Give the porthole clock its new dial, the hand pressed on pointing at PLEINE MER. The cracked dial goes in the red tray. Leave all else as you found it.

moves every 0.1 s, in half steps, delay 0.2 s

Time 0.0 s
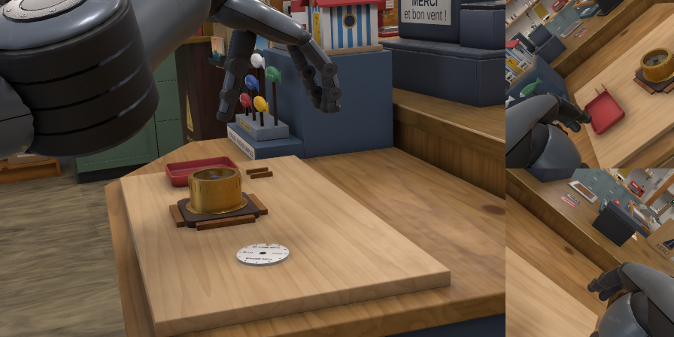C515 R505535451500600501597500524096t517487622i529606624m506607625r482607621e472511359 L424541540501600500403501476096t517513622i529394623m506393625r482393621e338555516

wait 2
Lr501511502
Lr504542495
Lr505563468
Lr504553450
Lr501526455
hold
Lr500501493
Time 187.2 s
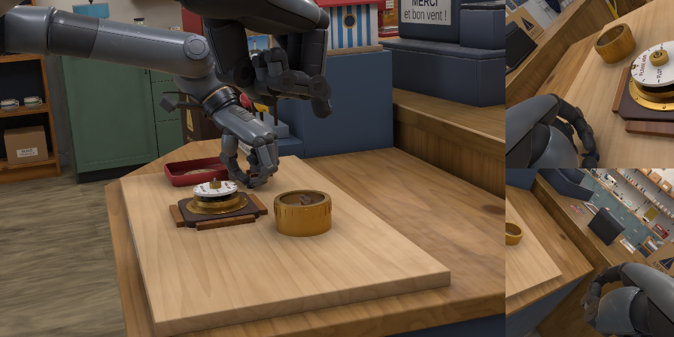C515 R503527381507600505581491558000t535577595i530610620m506540565r487538560e443514291 L496582529504600498415505552000t517466608i525444610m506456575r487460567e393509524

Lt501495498i500505498
Lm500500497r500500497
L500498500t501494498m500500497r500500497
L500496500t501493498i499506497m500500497r500500497
L500492500
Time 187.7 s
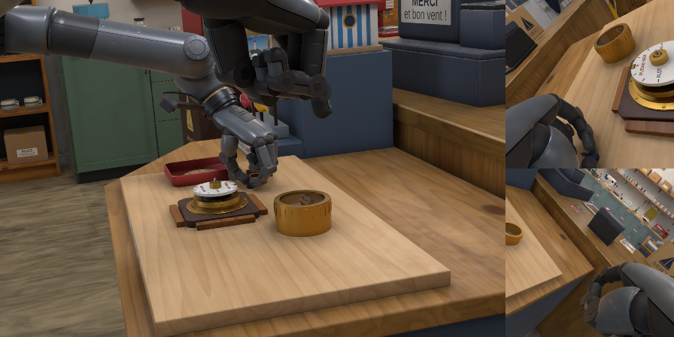C515 R503527381507600505581491558000t535577595i530610620m506540565r487538560e443514291 L496582529504600498415504552000t517466607i525444609m506456571r487460563e393509524

L500488500t502492497i500508495m500500497r500499498
L500484500
L500476500t502490496i499509495m500500497r500499498
L499456497500498500500
L497440494t503490495i499510494m500500497r500499498e483476497
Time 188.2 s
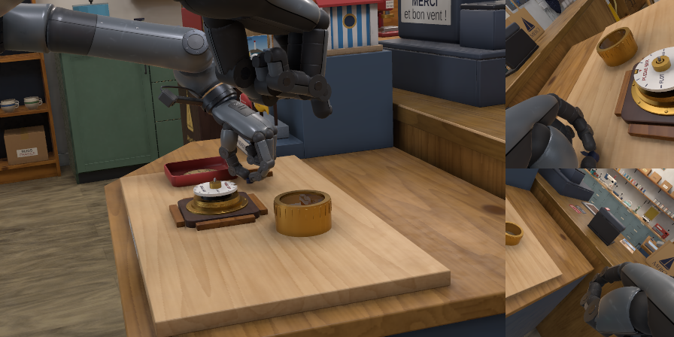C515 R503527381507600505581491558000t535577595i530610620m506540565r487538560e443514291 L495579529504600498415504552000t516466608i525444609m506456567r487459560e392509524

L490440478500498500500e476472498
L483450458500496500500
L476470442m500499499r500499499
L472488433500498500500
L469498429501498503500
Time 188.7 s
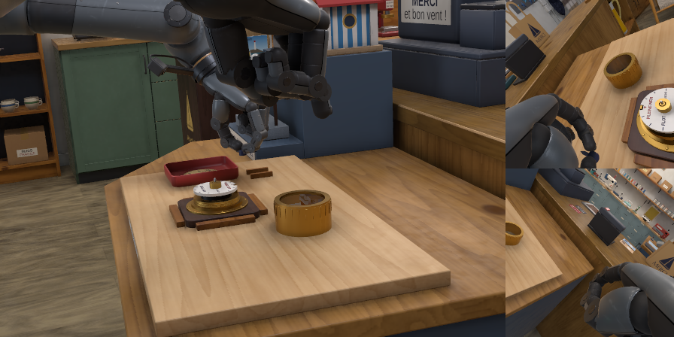C515 R503527381507600505581491558000t535577595i530610620m506540565r487538560e443514291 L493565522504600498414505550000t516466608i525445610m506456564r487458558e386503524

L469500429501496503500
L470502427
L470502432498498499500
L482508459
L494514487
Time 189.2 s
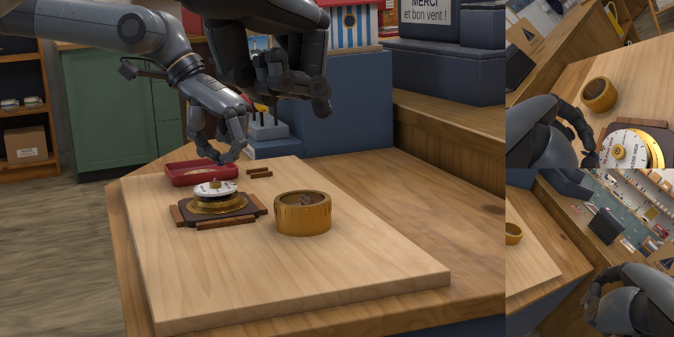C515 R503527381507600505581491558000t535577595i530610620m506540565r487538560e443514291 L484565503503600499412504548000t516466608i525445610m506455564r486457557e376501524

L500514500
hold
hold
hold
L500500500504500505500t503491495i499509494r500500499
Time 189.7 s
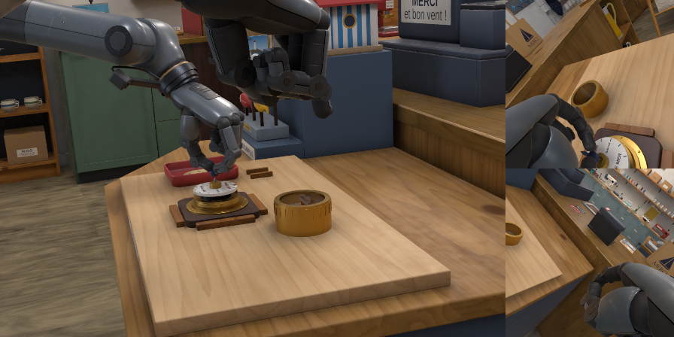C515 R503527381507600505581491558000t535577595i530610620m506540565r487538560e443514291 L483567499503600498412504548000t516466608i525445610m506455564r486457557e374501524

L503502499505500507500t503492496i499508495
L503506499503500506500
L502506501
L500506500t503493497i499507496
L498506499
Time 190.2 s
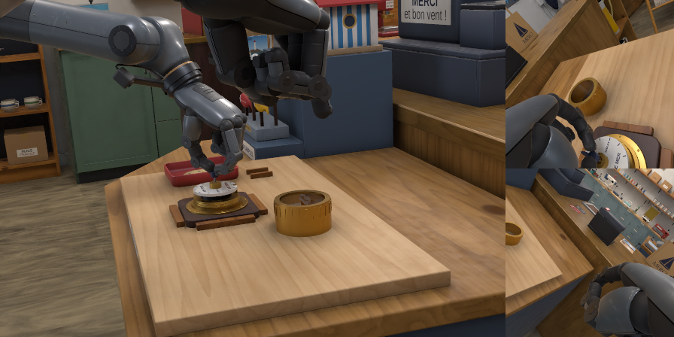C515 R503527381507600505581491558000t535577595i530610620m506540565r487538560e443514291 L483568499499600500412499548000t516466608i525445609m506455564r486457556e376501524

hold
L500502500
hold
hold
Lt502495497i500505497
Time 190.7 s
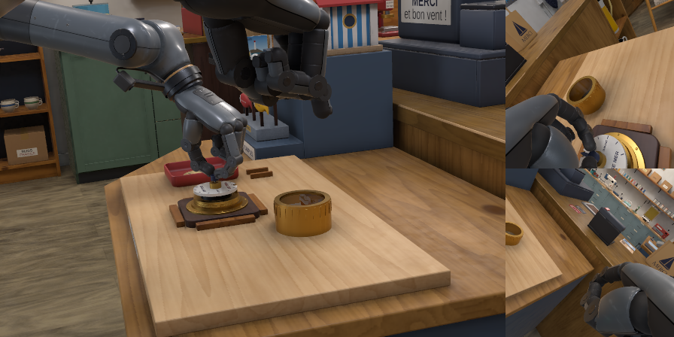C515 R503527381507600505581491558000t535577595i530610620m506540565r487538560e443514291 L483569499499600500412499548000t517466608i525445610m506455564r486457556e377501524

Lt501498499i500502499
Lt500501500i500499500
Lt500502500i500498500
Lt500503500i500497500
Lt500505500i501493500m500501503r500501503
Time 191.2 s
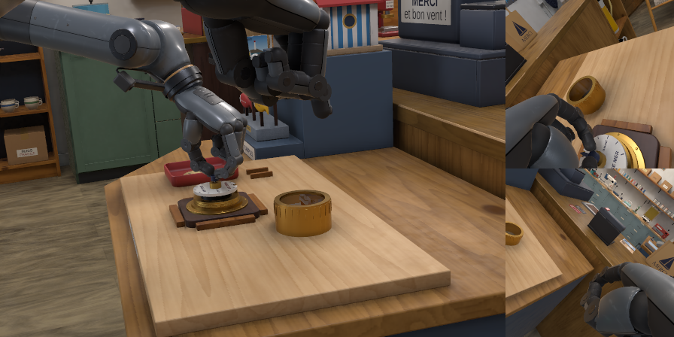C515 R503527381507600505581491558000t535577595i530610620m506540565r487538560e443514291 L483569499499600500412499548000t517466608i525444609m506455564r486457556e377501524

Li501493500m500501507r500501505
Lm500502507r500501505
Lm500500506r500501505
Lt500500499m500500505r500501505
Lr500501504
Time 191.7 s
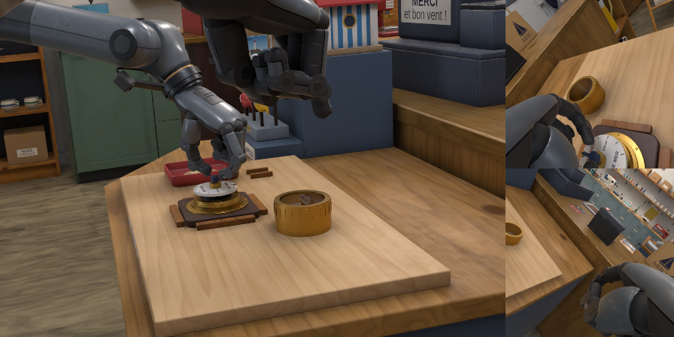C515 R503527381507600505581491558000t535577595i530610620m506540565r487538560e443514291 L483569499499600500412499548008t517471608i525436610m506457570r487458561e377501524

Lr500501503
L500498500r500501502
L500496500
L500494500
L499492502
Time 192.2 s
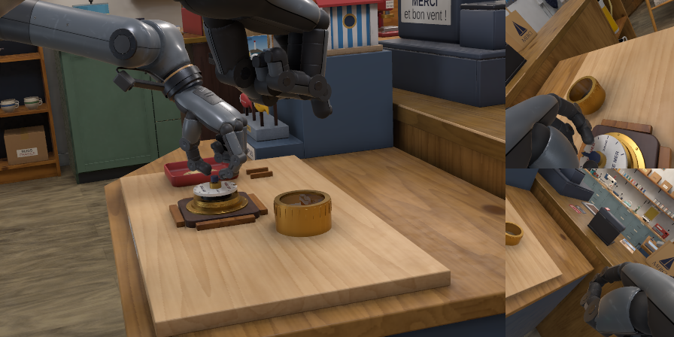C515 R503527381507600505581491558000t535577595i530610620m506540565r487538560e443514291 L483569499499600500412499548009t517471607i526436610m506457574r487460566e377501524

L499490502
hold
hold
hold
L499500502498500496500t500496500i500506499
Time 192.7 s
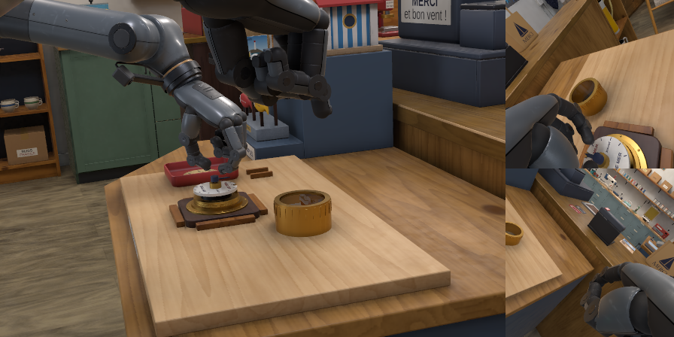C515 R503527381507600505581491558000t535577595i530610620m506540565r487538560e443514291 L483567499499600500412499548009t517471607i526436610m506457574r487460567e376501524

L499502502496500491500
L499502502495500493500
Li500505500
Lt500498500i500505500
L501500498
L498504499t500497500i500505500
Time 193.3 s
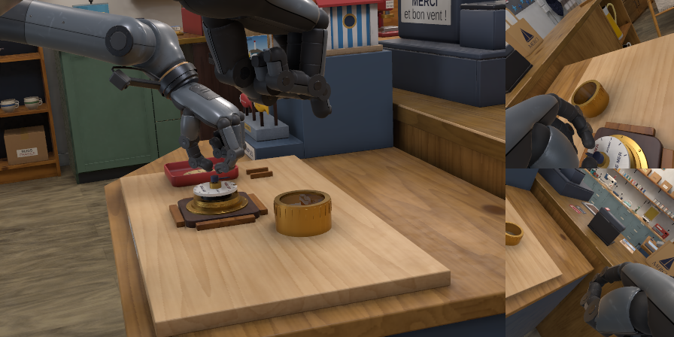C515 R503526381507600505581491558000t535577595i530610620m506540565r487538560e443514291 L483567500504600498412504548002t517467607i525442609m506457574r487460567e374502524

L498510499t500496500i500504500
L500516500t500496500
L500522500t500496500
L500524500t500497501
L497530501
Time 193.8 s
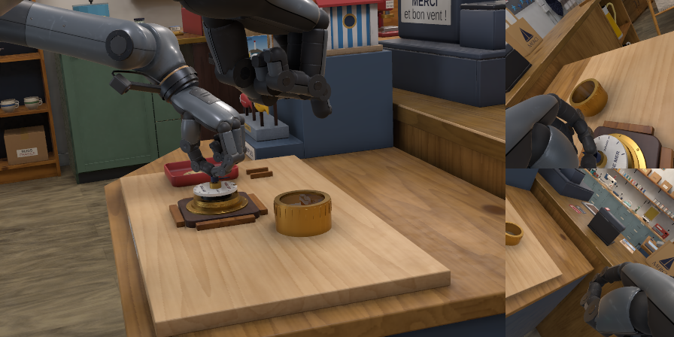C515 R503526381507600505581491558000t535577595i530610620m506540565r487538560e443514291 L483569499504600498412505548000t518463607i524449609m506457574r487460567e375502524

L499534502
L498536503t500498502
hold
hold
L499520502t500505502i501493502
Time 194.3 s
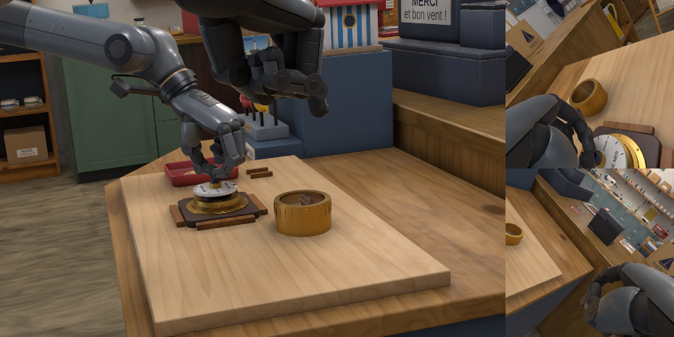C515 R502526380508600505581491558000t535577595i530610620m506540565r487538560e443514291 L483569499505600498412506547000t517460606i524449607m506457574r487460567e375502524

L499506502t500512503i501486502
L499498502t500515503i502484502e499492497
L497490501t499515503i501486502
L498488499t499512502i500497500
Lt500500499i500503500
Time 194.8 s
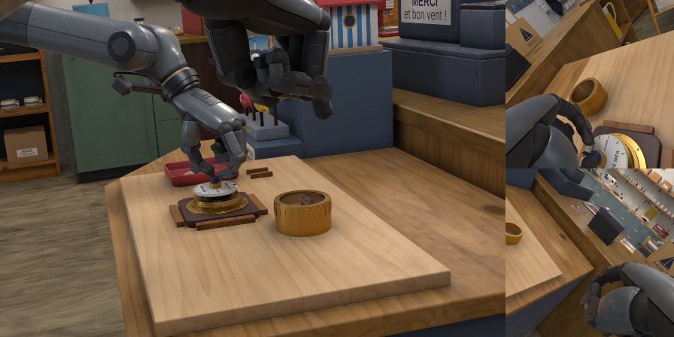C515 R503527381507600505581491558000t535577595i530610620m506540565r487538560e443514291 L483569499503600497412504548011t517472608i526434609m506457574r487460567e375501524

L500502500t500496499
L502508501t500494499
L500508500
L500508500
hold
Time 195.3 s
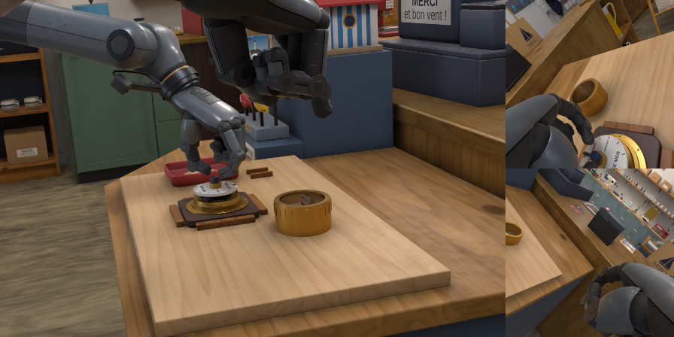C515 R503527381507600505581491558000t535577595i530610620m506540565r487538560e443514291 L483569499504600498412504548009t517472607i525436609m506457574r487460567e375501524

hold
hold
Lt500498500i499506499
hold
Lt500498500
Lt500498500i499505500
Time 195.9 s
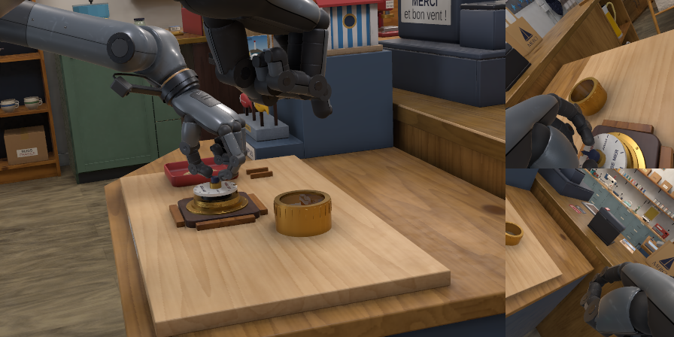C515 R503527381507600505581491558000t535577595i530610620m506540565r487538560e443514291 L483570499504600498412504548004t517469607i525441609m506457574r487460567e375501524

Lt500497500i500504500
Lt500497500i500504500
Lt500496500i500499500
Lt500499500
Lt501498499i500503498
Lt501496498i500506497m500500498r500500497
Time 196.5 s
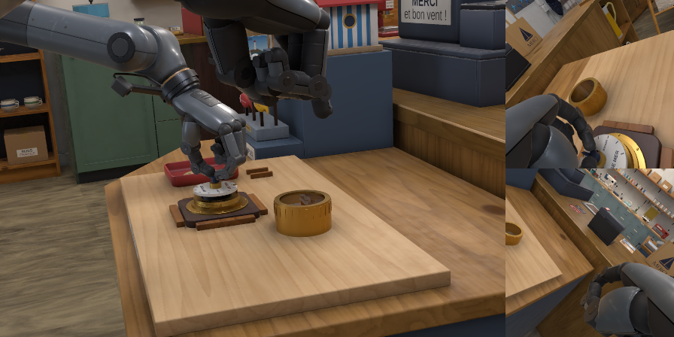C515 R503527381507600505581491558000t535577595i530610620m506540565r487538560e443514291 L483569499504600498412504548000t517466608i525444609m506457574r487460567e375501524

Lt501494497i499508496m500500497
Lr500500497
Lm500500497r500500497
L500498500m500500497r500500497
L500496500m500500497r500500497
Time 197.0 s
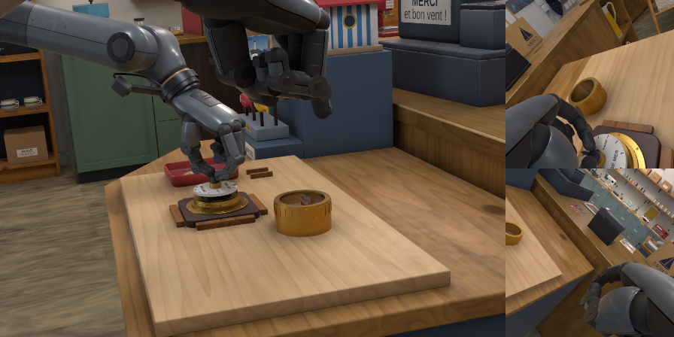C515 R503527381507600505581491558000t535577595i530610620m506540565r487538560e443514291 L483569499504600498412504548000t517466608i525444609m506457572r487460564e375501524

hold
L498494499m500500497r500500497
hold
hold
L500496500m500500497r500499499
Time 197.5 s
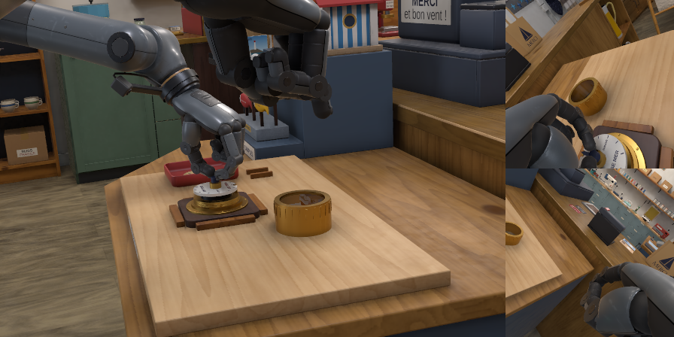C515 R503527381507600505581491558000t535577595i530610620m506540565r487538560e443514291 L483569499503600498412504548000t517466608i525444609m506457568r487460560e375501524

hold
L500498500t501497498i500504498m500500499
L500500500t500500499i500501500m500500502r500501500
L500502500t500501500i500499500
Lt500502500i500498500
